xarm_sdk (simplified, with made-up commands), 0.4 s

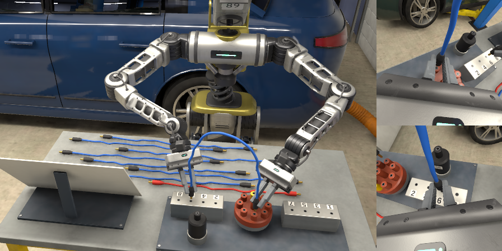R 597 -82 123, 67 31 -67, 42 -91 0, 15. L 648 125 145, 64 -54 -56, -64 -77 1, 15. Base. Camera 1454 17 970, -81 -10 -57, -12 99 0
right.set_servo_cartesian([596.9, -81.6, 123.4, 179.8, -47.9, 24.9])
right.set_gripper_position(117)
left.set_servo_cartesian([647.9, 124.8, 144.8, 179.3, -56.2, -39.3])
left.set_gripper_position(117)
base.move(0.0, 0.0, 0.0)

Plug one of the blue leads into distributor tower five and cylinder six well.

right.set_servo_cartesian([596.0, -82.9, 113.2, 180.5, -49.0, 24.4])
right.set_gripper_position(0)
left.set_servo_cartesian([646.4, 125.5, 132.2, 179.1, -56.9, -39.4])
left.set_gripper_position(3)
base.move(-0.3, 0.0, 0.0)
